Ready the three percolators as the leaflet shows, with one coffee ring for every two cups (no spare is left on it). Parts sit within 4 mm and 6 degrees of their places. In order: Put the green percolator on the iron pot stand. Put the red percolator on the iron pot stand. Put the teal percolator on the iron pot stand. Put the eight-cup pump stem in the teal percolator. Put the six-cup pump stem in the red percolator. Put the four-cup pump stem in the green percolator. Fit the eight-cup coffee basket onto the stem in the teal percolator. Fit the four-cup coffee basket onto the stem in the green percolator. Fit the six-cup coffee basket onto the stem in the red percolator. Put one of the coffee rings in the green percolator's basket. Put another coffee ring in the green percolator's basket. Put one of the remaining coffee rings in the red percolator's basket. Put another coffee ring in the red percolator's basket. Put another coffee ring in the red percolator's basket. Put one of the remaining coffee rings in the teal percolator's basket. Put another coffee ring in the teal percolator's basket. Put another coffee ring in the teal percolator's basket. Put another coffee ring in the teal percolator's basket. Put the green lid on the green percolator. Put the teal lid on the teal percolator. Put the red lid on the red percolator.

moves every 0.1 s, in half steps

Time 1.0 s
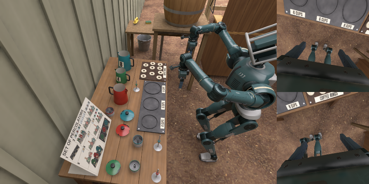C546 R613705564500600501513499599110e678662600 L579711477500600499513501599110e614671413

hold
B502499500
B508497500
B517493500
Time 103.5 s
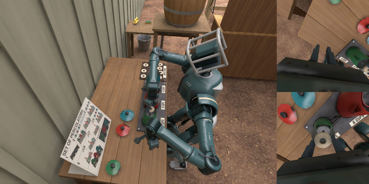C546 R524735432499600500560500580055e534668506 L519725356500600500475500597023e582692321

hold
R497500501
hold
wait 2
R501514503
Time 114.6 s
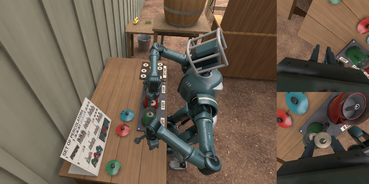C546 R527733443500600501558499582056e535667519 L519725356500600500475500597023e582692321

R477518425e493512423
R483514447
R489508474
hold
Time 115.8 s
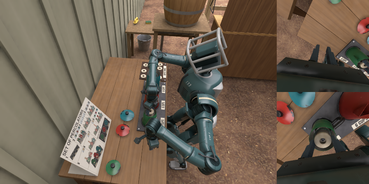C546 R524744433499600501557500582056e533673506 L519725356500600500475500597023e582692321

R500520500
R500520500
hold
R500504500
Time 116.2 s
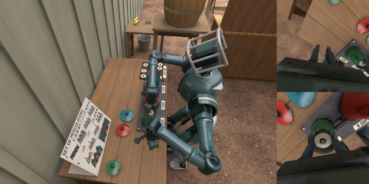C546 R524747433499600501557500582056e532675506 L519725356500600500475500597023e582692321

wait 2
R500500500500500500510
hold
R500498500
R500494500
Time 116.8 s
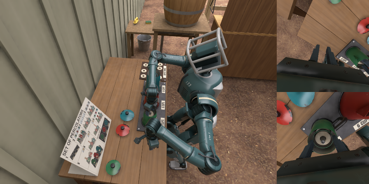C546 R524747433499600501557500582063e532675506 L519725356500600500475500597023e582692321

R500476500500500500494
R498452504
R494428519
R489420541500500500512
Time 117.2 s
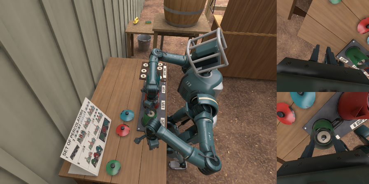C546 R523738435499600501557500582058e533670508 L519725356500600500475500597023e582692321

R480436570
R474464593501502498500
R471492605501504498500e515494593
R470508607e518502592
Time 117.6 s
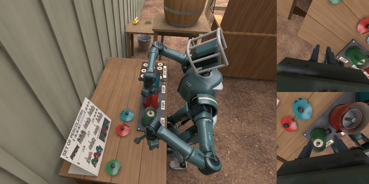C546 R518729453500600501558500582069e536666526 L519725356500600500475500597023e582692321

R472516603500502500500e520510586
R469518604
R469518606500502500500
R470518607503504499500
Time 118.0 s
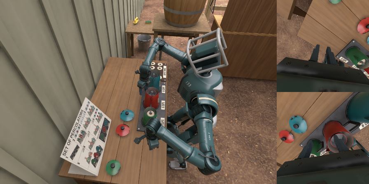C546 R512732473499600500559500581069e541669545 L519725356500600500475500597023e582692321

R473518606
R476520605500502500500
R481522607500504500500e544516566
R485524609e546514561
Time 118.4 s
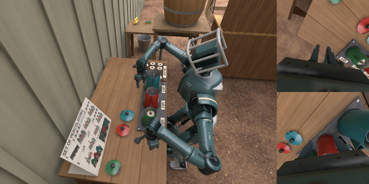C546 R506737499500600500561500579069e550674560 L519725357500600500475500597023e582692321

R488524606502502501500e546518556
R495528606502502501500e550522556
R500532608502502501500e554522553
R504532606500504500500e552522546
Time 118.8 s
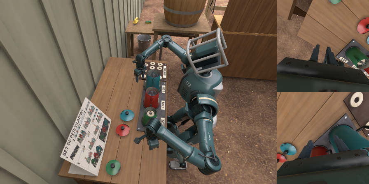C546 R505742522500600500562500578069e561678572 L519725357500600500475500597023e582692321

R508532605
R511534602
R515536604502502501500
R518536603502504501500
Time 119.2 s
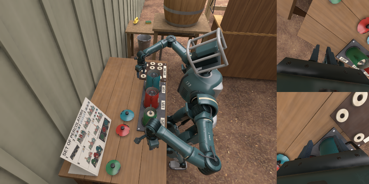C546 R507750545500600500563500577069e573684581 L519725356500600500475500597023e582692321

R518536603
R516536602500502500500
R517536605501502498500e535514515
R518536603501504498500e532510511
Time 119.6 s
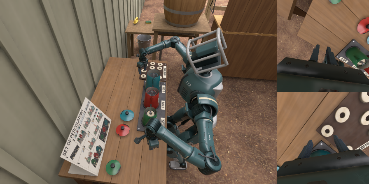C546 R511758568500600500565500576069e583688585 L519724356500600500475500597023e582692321

R517536598e527512509
R516534596502502501500e521512507
R512526579502502501500
R510518554
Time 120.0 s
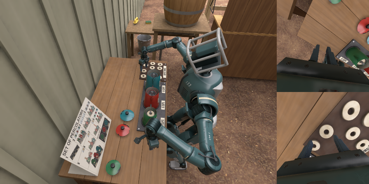C546 R514765587500600500566500575069e587690587 L519724357500600500475500597023e582692321

R504508528
hold
hold
hold
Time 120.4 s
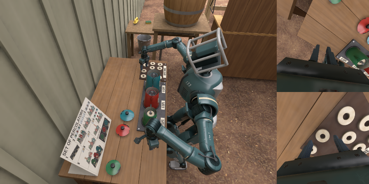C546 R515766591500600500566500575069e588691587 L519725356500600500475500597023e582692321

hold
R500512500
R498526499
R501534498
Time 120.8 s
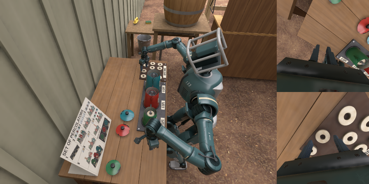C546 R515769591500600501567499575069e587691587 L519725356500600500475500597023e582692321

R501534498
R500530500
R500524500
hold
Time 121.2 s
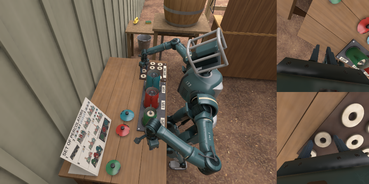C546 R515774590500600500567499575069e585693586 L519725356500600500475500597023e582692321

R500504500
hold
R500500500500500500481
hold
